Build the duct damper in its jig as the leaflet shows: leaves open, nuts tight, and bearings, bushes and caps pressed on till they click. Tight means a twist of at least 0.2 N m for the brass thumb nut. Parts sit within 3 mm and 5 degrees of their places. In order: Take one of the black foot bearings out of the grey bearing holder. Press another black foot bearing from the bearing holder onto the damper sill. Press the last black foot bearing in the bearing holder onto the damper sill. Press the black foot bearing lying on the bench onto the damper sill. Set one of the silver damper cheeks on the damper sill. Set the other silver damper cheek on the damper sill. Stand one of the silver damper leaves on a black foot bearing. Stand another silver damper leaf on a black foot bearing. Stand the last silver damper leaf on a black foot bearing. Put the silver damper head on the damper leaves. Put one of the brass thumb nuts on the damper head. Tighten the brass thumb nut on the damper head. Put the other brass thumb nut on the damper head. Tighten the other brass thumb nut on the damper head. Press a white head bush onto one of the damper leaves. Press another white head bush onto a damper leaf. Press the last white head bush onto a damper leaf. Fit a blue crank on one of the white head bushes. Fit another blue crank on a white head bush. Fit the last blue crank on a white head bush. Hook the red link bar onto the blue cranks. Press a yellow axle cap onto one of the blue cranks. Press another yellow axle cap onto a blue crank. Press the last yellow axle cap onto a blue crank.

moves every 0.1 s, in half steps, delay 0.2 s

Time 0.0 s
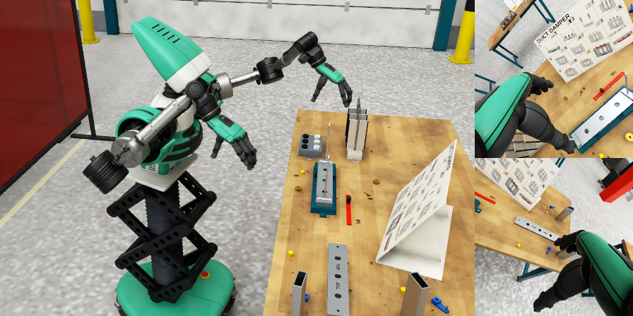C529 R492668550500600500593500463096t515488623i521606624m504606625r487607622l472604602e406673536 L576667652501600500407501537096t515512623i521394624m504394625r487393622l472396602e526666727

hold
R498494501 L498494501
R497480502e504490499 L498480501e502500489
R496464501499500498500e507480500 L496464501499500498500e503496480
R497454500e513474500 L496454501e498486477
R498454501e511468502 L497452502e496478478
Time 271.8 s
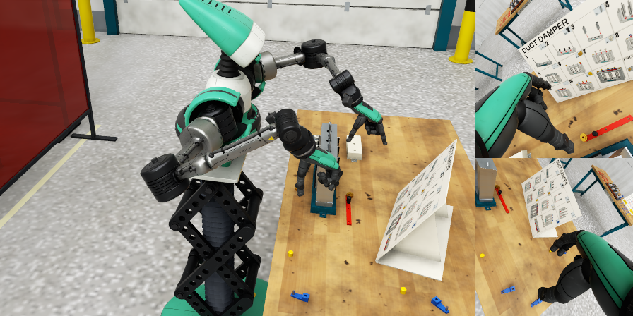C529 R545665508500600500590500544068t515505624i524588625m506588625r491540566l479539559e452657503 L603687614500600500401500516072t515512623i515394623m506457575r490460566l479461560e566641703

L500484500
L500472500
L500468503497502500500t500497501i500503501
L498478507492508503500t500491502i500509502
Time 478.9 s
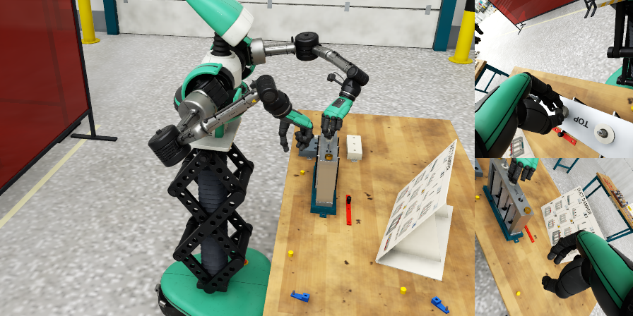C529 R536665562500600500590500543029t516525624i524569625m507569625r490540566l479539559e447664558 L577695644501600498576500566005t515464625i524444626m506444626r490460566l479461560e563642732

L500504500i500499500r499500500
L500508500m500499500r500500501
L500512500
L501516502
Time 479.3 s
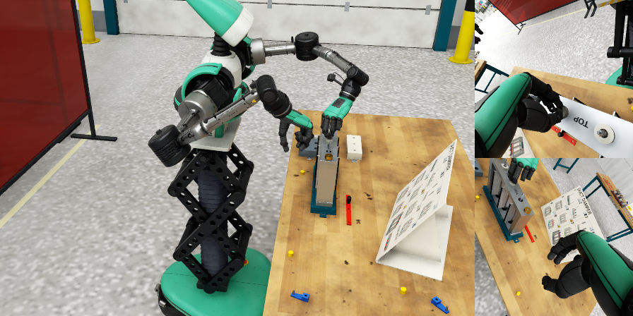C529 R536665562500600500590500543029t516525624i524569625m507569625r490540566l479539559e447664558 L577696644501600498576500566003t515462625i524444625m506444625r489460566l479461560e563643732

L501522502
L502528503
L504530502
L504530502t501499499i501495501m500497501
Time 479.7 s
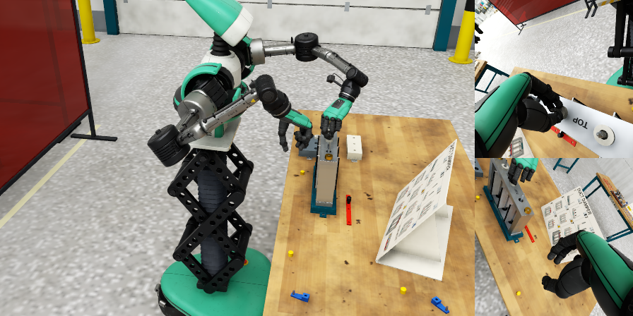C529 R536665562501600499590500543029t516525624i524569625m507569625r490540566l479539559e447664558 L577696644501600498575501566004t514464625i523446625m506444625r490460566l479461560e563644733

L504528502i501494501
L505524504i501493502m500496501
L504512502i501493502
L504500502i501493503m500496502
L503492500t502499500i501493503
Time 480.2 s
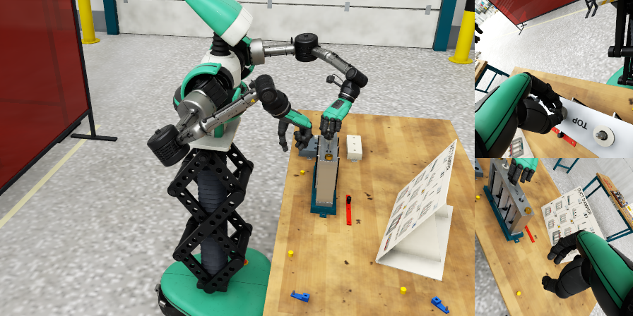C529 R536665562500600499590500543029t516525624i524569625m507569625r490540566l479539559e447664558 L577697644501600498575501566005t514464624i523445624m506444624r490460566l479461560e563644733

L500488500t501500500i501493502e499488498
Lt500501500i501498500m500501500e499488498
L498494501i500503499
Li499504499m500502499
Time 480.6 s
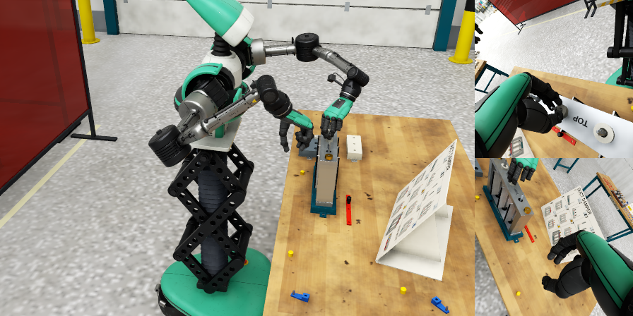C529 R536665562500600500590500543029t516525624i524569625m507569625r490540566l479539559e447664558 L577695644501600498576500566010t516463624i524438627m506440626r490460566l479461560e563642733

hold
hold
Li500501500
L500496500
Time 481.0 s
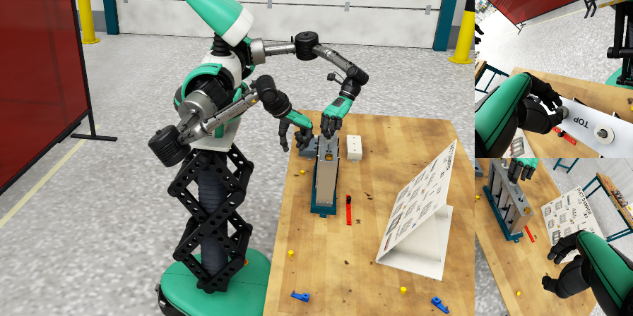C529 R536665562500600500590500543029t516525624i524569625m507569625r490540566l479539559e447664558 L577695644501600498576500566008t515464624i523441626m506442625r490460566l479461560e563642733

L500488500
L500476503
L500464507
L501454522500496500500t500506500i500494500m500494500
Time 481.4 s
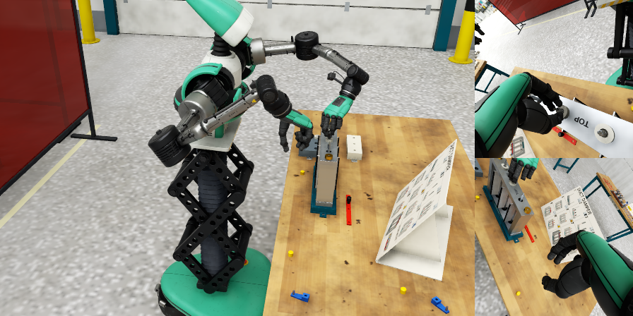C529 R536665562500600500590500543029t516525624i524569625m507569625r490540566l479539559e447664558 L577693644501600498576500566007t515464624i524442626m506442625r490460566l479461560e562641733

L503448540501492502500t500512500i500488500m500488500e494474542
L504452565501488502500t500513500i500487500m500487500e489470568
L505458589500486500500e485474589
L505466606501484502500e477484602
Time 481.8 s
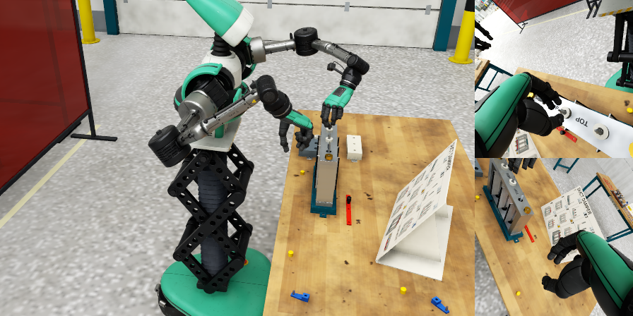C529 R536665562500600500590500543029t516525624i524569625m507569625r490540566l479539559e447664558 L578683650501600499573500568024t515472624i524434626m506434625r490460566l479461560e561636742

L507468615501482502500e469492606
L508474617501480502500e463500603
L507478615501480502500e456504598
L507496612501482502500e451512592
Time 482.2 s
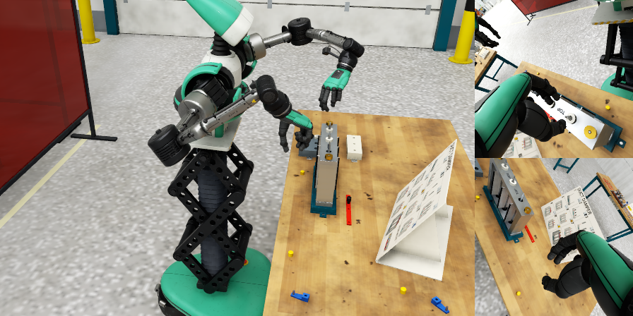C529 R536665562500600500590500543029t516525624i524569625m507569625r490540566l479539559e447664558 L579676673502600499564500577036t515478624i524428626m506428625r490460566l479461560e554634764

L506512608501482502500e448516584
L505536599501482502500e450524573
L505558586501480502500
L505578576501480502500
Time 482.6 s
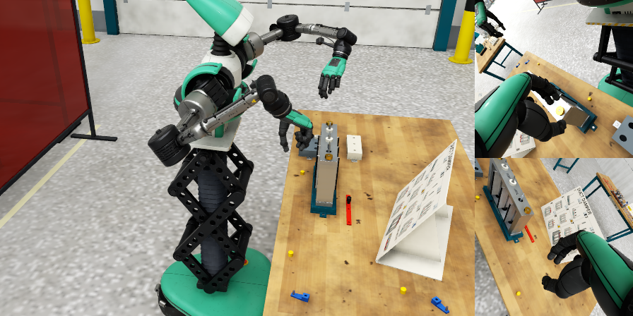C529 R536665562500600500590500543029t516525624i524569625m507569625r490540566l479539559e447664558 L580676696501600499552500585036t515479624i524428626m506428625r490460566l479461560e543637783

L505590569501482502500
L503598568503482500500
L502600566503480500500
L504600565500480500500e460526530
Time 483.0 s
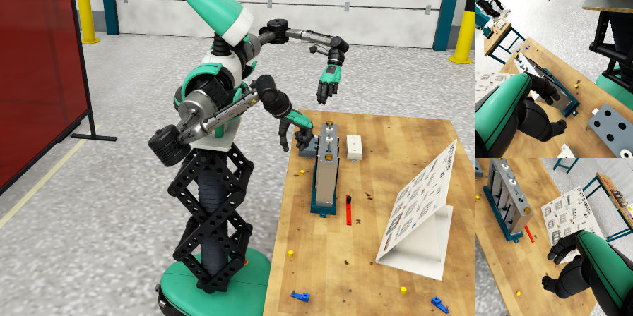C529 R536665562500600500590500543029t516525624i524569625m507569625r490540566l479539559e447664558 L581694713500600499539501592036t515479624i524428626m506428625r490460566l479461560e534646793

L504600565500480500500e465520524
L503600563500482500500
L502598559500484500500
L503588548500486500500
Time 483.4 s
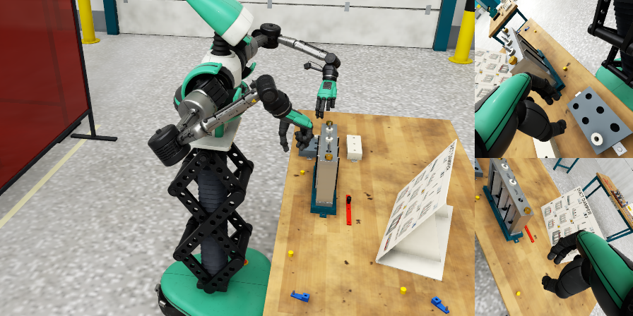C529 R536665562500600500590500543029t516525624i524569625m507569625r490540566l479539559e447664558 L581716727500600500525500597036t515479624i524428626m506428625r490460566l479461560e526651799

L502576536502490499500
L501556522502494499500
L500536510
L500518503500498500500
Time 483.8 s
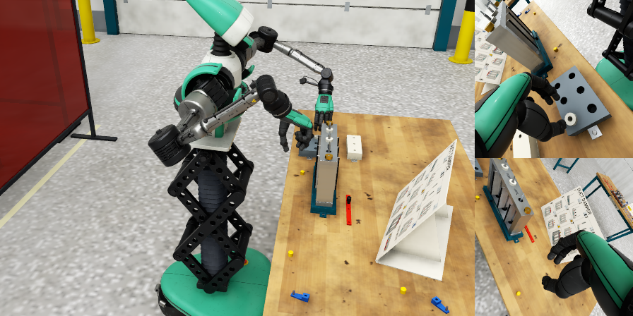C529 R536665562500600499590500543029t516525624i524569625m507569625r490540566l479539559e447664558 L582734736500600500516500599036t515479624i524428626m506428625r490460566l479461560e524655800

hold
L500500500
hold
hold
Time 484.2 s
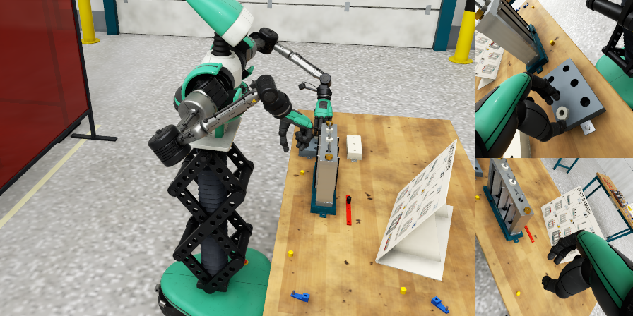C529 R536665562500600500590500543029t516525624i524569625m507569625r490540566l479539559e447664558 L582737737500600500515500599036t515479624i524428626m506428625r490460566l479461560e524656799

L502504499
L502510499
L503518500
L501522502
L500520500
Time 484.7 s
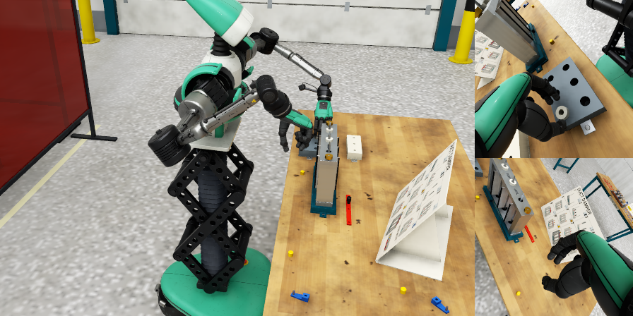C529 R536665562500600500590500543029t516525624i524569625m507569625r490540566l479539559e447664558 L582739737500600500515500599036t515479624i524428626m506428625r490460566l479461560e525656799

L500512500
L500506500
hold
hold
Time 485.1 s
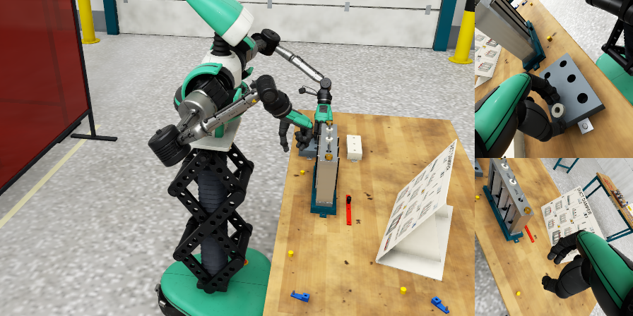C529 R536665562500600499590500543029t516525624i524569625m507569625r490540566l479539559e447664558 L582743737500600500515500599036t515479624i524428626m506428625r490460566l479461560e526657798

Lt500498500i500503500m500502500
Lt500495500i500506500m500505500
hold
Lt500496500i500506500m500505500
Lt500497500i500506500m500505500
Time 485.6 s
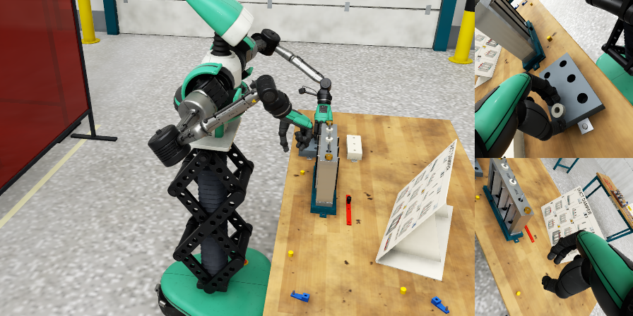C529 R536665562500600500590500543029t516525624i524569625m507569625r490540566l479539559e447664558 L582742737500600500515500599027t515475624i524433626m506432625r490460566l479461560e526657798

Lt500497500i500506499m500505500
Lt500499500m500505500
Lt500501500i500501500m500505500
Lt500496499i499503499m500501499r500500499
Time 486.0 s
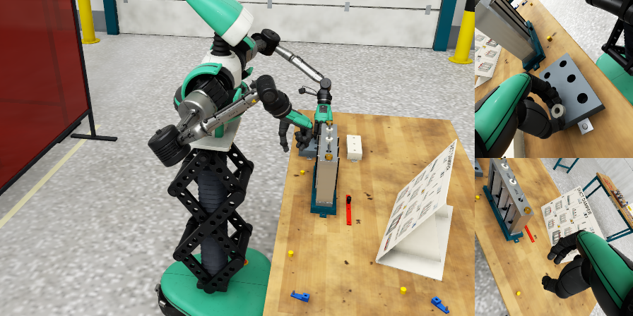C529 R536665562500600500590500543029t516525624i524569625m507569625r490540566l479539559e447664558 L582742737500600500515500599021t515474624i524437626m506438626r490460566l479461560e526657798

Lt501491498i499505499m500502499r500500497l500500498
Lt501487497i499507498m500503498l500500497
Lt501490498i499506498r500500497
Lm500504498r500500497l501500497
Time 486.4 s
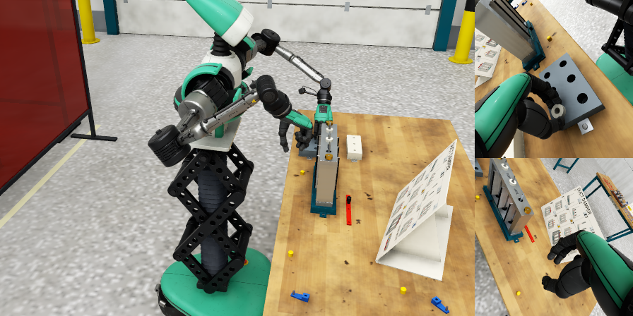C529 R536665562500600500590500543029t516525624i524569625m507569625r490540566l479539559e447664558 L582742737500600500515500599020t515472624i524438626m506438625r490460564l479461558e526657798

Lt501490498r500500497
Lr500500497l501499498
Lr500500497l500500498
Ll500500498
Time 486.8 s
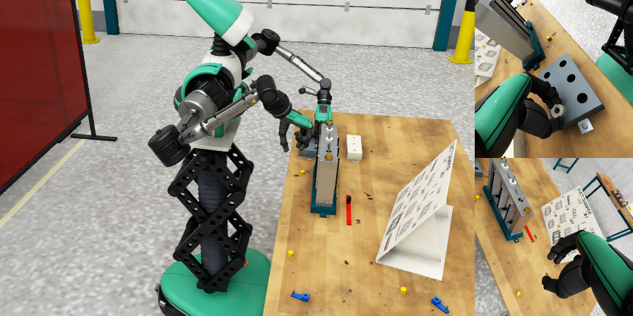C529 R536665562500600500590500543029t516525624i524569625m507569625r490540566l479539559e447664558 L582743737500600500515500599019t515472624i524438625m506438625r490460561l479461555e526657798

Li499506498m500505498r500499497l500500498
hold
hold
Lr500499499l500499499
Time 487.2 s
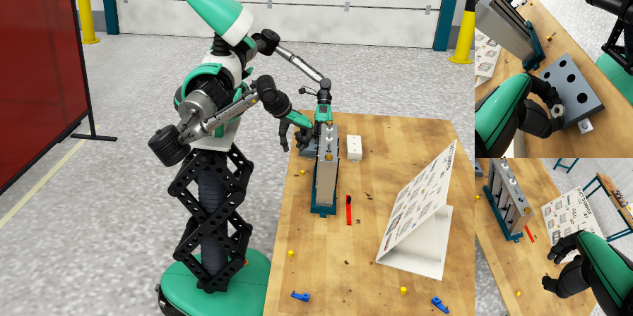C529 R536665562500600500590500543029t516525624i524569625m507569625r490540566l479539559e447664558 L582743737500600500515500599019t515472624i524438625m506438625r490459557l479460552e526657798

L500500500
hold
Lt502489497r499498499l500499499
hold
L500498500
L500492500
L500482500
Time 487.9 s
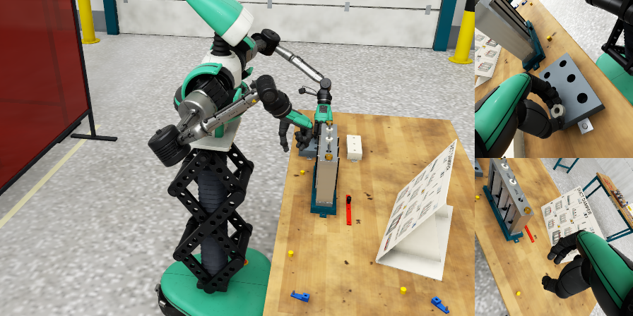C529 R536665562500600500590500543029t516525624i524569625m507569625r490540566l479539559e447664558 L582742737500600500515500599019t515472624i524438625m506438625r490457556l478459551e526657798

L499466498
L499450496500498500500
L501432484500494500500
L498420471500488500500e486482508
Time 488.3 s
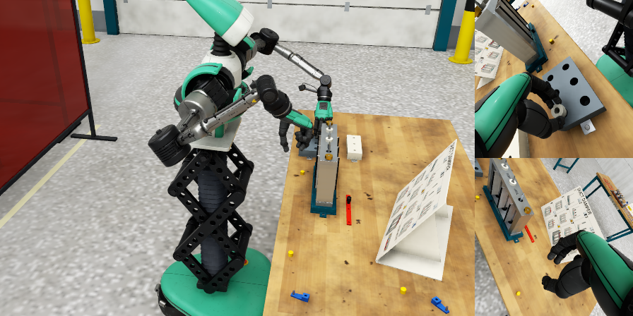C529 R536665562500600500590500543029t516525624i524569625m507569625r490540566l479539559e447664558 L582736736500600500515500599019t515472624i524438625m506438625r490457556l478459551e524656800

L498412454501480502500e486480508
L497410440501472502500e494480505
L494408429500468500500
L495406424500466500500
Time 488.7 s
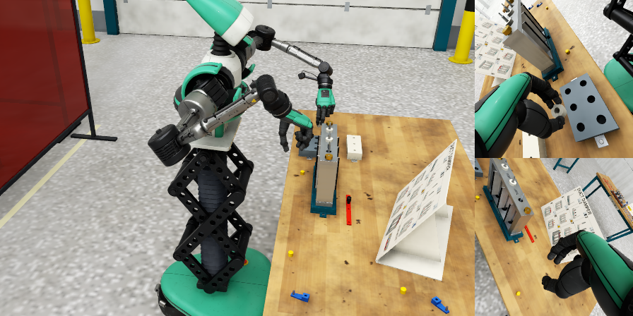C529 R536665562500600499590500543029t516525624i524569625m507569625r490540566l479539559e447664558 L582718727500600500500500600019t515472624i524438625m507438625r490457556l478459551e521652801

L494406422500464500500
L494406422500464500500
L494406422500464500500
L494408422498464501500e537454472
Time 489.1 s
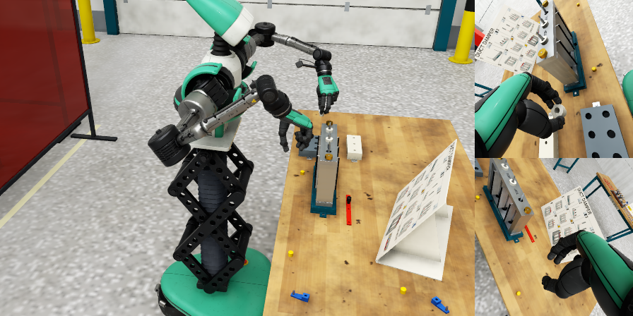C529 R536665562500600499590500543029t516525624i524569625m507569625r490540566l479539559e447664558 L581697711500600500475500597019t515472624i524438625m507438625r490457556l478459551e524647799

L494416419498464501500
L493426415500464500500
L492446403500464500500
L493464395500464500500
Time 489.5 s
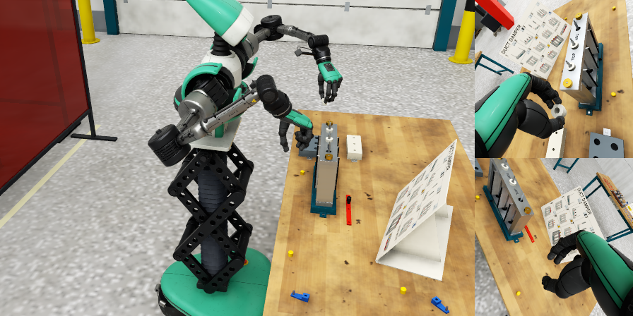C529 R536665562500600499590500543029t516525624i524569625m507569625r490540566l479539559e447664558 L579678691500600500448500585019t515472624i524438625m507438625r490457556l478459551e534637791

L493482388500464500500e559436403
L491494382500464500500e555436386
L491498379500462500500e548444374
L490500377499462498500e538454364
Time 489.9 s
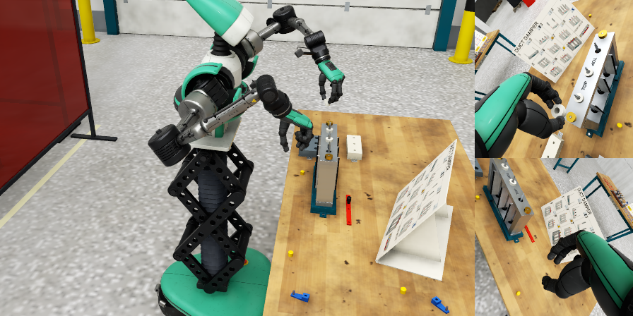C529 R536665562500600499590500543029t516525624i524569625m507569625r490540566l479539559e447664558 L578674670499600501430499571019t515472624i524438625m507438625r490457556l478459551e547623771

L490500377499464498500e526462358
L491500379499464498500e513472355
L492506386499466498500e501484359
L493514398499470498500e492496373
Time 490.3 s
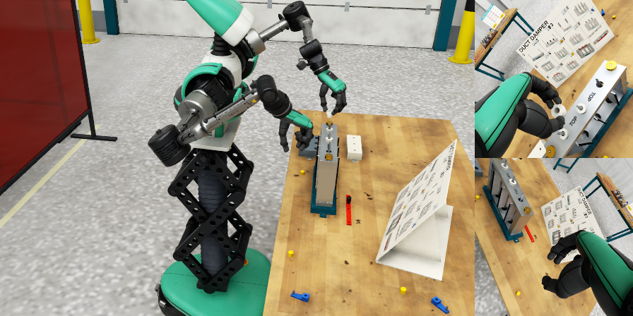C529 R536665562500600499590500543029t516525624i524569625m507569625r490540566l479539559e447663558 L576674643499600500413499550019t515472624i524438625m507438625r490457556l478459551e553615741

L494520422499476498500
L496524445500482500500
L500524473
L501518492
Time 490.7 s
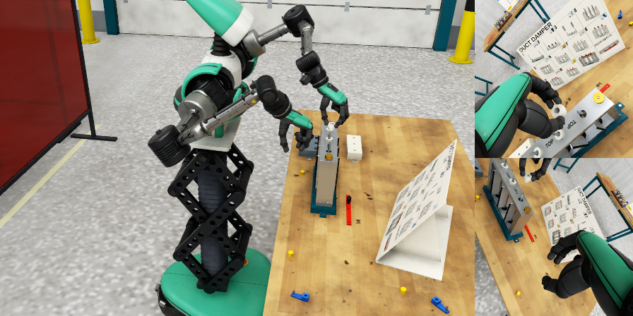C529 R536665562500600500590500543029t516525624i524569625m507569625r490540566l479539559e447664558 L575678625500600500406500534019t515472624i524438625m507438625r490457556l478459551e551616719

L500510500499500498500
hold
hold
hold
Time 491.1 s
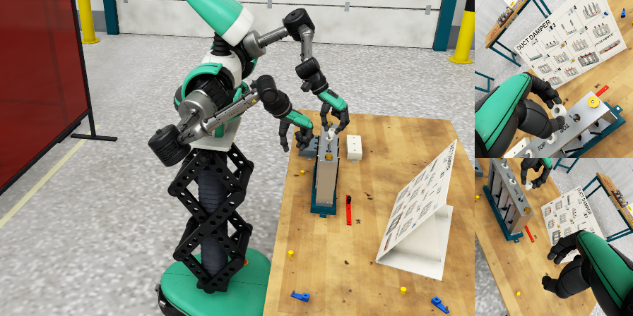C529 R536665562500600499590500543029t516525624i524569625m507569625r490540566l479539559e447664558 L575681624500600500405500533019t515472624i524438625m507438625r490457556l478459551e552617717

hold
L500502500
L498506501
L497510500
L497510500
